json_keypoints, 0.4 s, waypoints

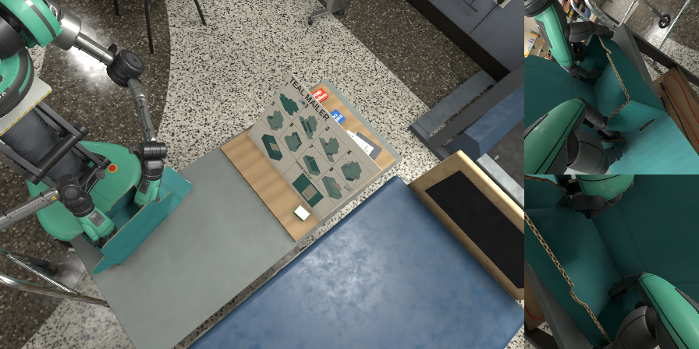R 473 -142 34, -12 -40 -91, 99 4 -15, 75, tips 15 2 124, 24 92 126, 10 92 125, -10 40 66, -21 39 60. L 549 29 20, 38 -2 -92, 3 100 -1, 0, tips 14 -37 124, 24 -47 125, 7 -49 123, -10 -42 56, -22 -42 51. Base. Camera 910 -120 1141, -11 37 -92, 84 53 12
{"right": {"points": [487.7, -93.6, 143.0, 426.4, -143.8, 41.2, 520.2, -139.8, 27.0], "thumb": [14.7, 2.3, 124.2], "index": [24.1, 92.1, 125.6], "middle": [9.7, 92.3, 124.8], "ring": [-10.2, 39.9, 66.2], "little": [-21.2, 38.7, 60.0]}, "left": {"points": [503.7, 32.0, 131.2, 549.8, 39.3, 20.2, 549.1, 19.3, 20.4], "thumb": [14.1, -36.5, 124.0], "index": [24.3, -47.5, 124.5], "middle": [7.2, -49.4, 123.3], "ring": [-10.2, -42.2, 55.9], "little": [-21.9, -42.1, 50.7]}, "base": [0.0, 0.0, 0.000]}

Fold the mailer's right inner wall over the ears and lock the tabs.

{"right": {"points": [491.5, -103.7, 138.4, 429.0, -153.0, 37.5, 520.1, -151.5, 22.5], "thumb": [16.7, 3.6, 125.2], "index": [23.6, 91.5, 125.6], "middle": [1.6, 90.4, 126.9], "ring": [-10.3, 39.8, 66.1], "little": [-20.8, 38.7, 60.0]}, "left": {"points": [505.0, 32.7, 117.7, 549.2, 41.6, 6.0, 548.5, 21.1, 6.0], "thumb": [18.6, -65.8, 110.8], "index": [19.2, -35.5, 118.6], "middle": [5.2, -40.1, 118.2], "ring": [-10.0, -42.0, 56.1], "little": [-21.4, -42.1, 50.5]}, "base": [0.0, -0.1, 0.000]}
